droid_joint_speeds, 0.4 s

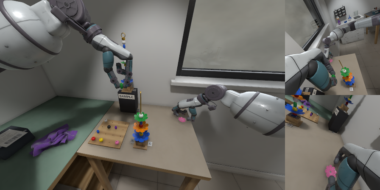R joints 105 51 -69 98 92 -62 -24, 777 -167 817, 0 0 -100, 42 91 0, 28, tips 24 25 133, 24 92 135, 9 54 93. L joints 132 60 -66 116 117 -78 -2, 588 153 1123, -12 -5 -99, -39 92 0, 0, tips 22 -42 153, 25 -70 155, 8 -55 79. Torso joints 294. Base. Head 10 30. Camera 264 16 1268, 85 15 -50, 17 -99 0

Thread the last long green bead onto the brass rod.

[0.00, 0.00, 0.00, 0.00, -0.01, 0.00, 0.00, 0.76, 0.000, 0.000, 0.000, 0.000, 0.000, 0.000, 0.000, 0.000, 0.000, 0.09, -0.28, -0.01, 0.05, -0.07, 0.07, 0.30, 1.00, 0.002, 0.000, 0.001, 0.000, 0.000, 0.000, 0.000, -0.003, 0.000, 0.003, 0.000, 0.000, 0.000, 0.00, 0.00]
